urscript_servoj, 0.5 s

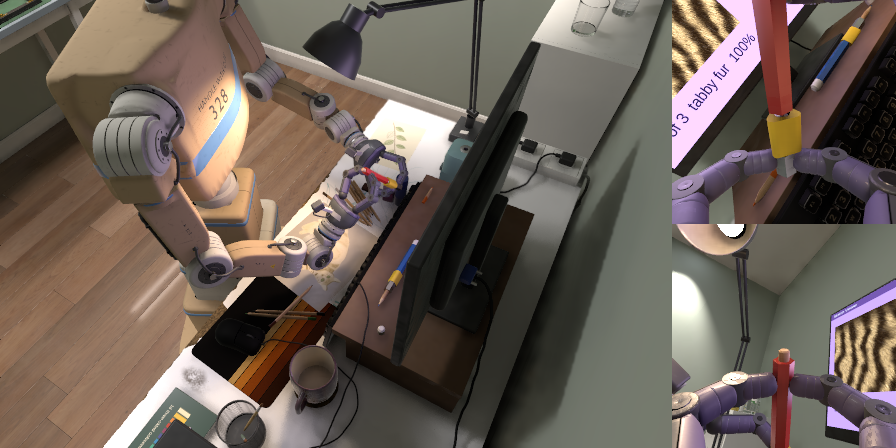R joints 5 7 -31 67 -3 68 87, 408 -80 259, 55 47 69, 53 -84 15, 7, tips 0 -13 129, 0 11 130. L joints 14 3 -33 80 -20 -4 53, 476 -58 178, 62 -78 -13, -60 -35 -72, 9, tips 0 14 130, 0 -11 131. Torso joints 555. Base. Camera 373 -811 1020, -4 61 -79, 100 3 -3
servoj([0.0821, 0.1173, -0.5481, 1.1608, -0.0565, 1.1850, 1.5198]) # right
rq_move(240) # right
set_thumb([0.000, -0.013, 0.129]) # right
set_index([0.000, 0.011, 0.130]) # right
servoj([0.2527, 0.0585, -0.5826, 1.4036, -0.3558, -0.0746, 0.9278]) # left
rq_move(237) # left
set_thumb([0.000, 0.014, 0.130]) # left
set_index([0.000, -0.011, 0.131]) # left
set_torso([0.555])
set_base([0.000, 0.000, 0.0000])

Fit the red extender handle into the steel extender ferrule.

servoj([0.0827, 0.1169, -0.5482, 1.1599, -0.0564, 1.1859, 1.5195]) # right
rq_move(199) # right
set_thumb([0.000, -0.024, 0.129]) # right
set_index([0.000, 0.022, 0.130]) # right
servoj([0.2520, 0.0589, -0.5825, 1.4048, -0.3557, -0.0752, 0.9278]) # left
rq_move(255) # left
set_thumb([0.000, -0.007, 0.115]) # left
set_index([0.000, 0.022, 0.096]) # left
set_base([0.000, 0.000, -0.0001])
